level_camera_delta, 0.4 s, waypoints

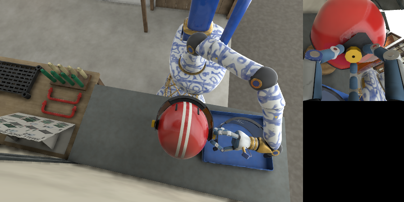R 259 807 139, -98 0 22, 20 -36 91, 45, tips 0 -30 147, 27 15 147, -26 15 146. Base. Camera 1012, -4 93 37, 100 4 0

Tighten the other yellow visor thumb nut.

R499500500491500502471t500519494i479488492m520488492 B500500500
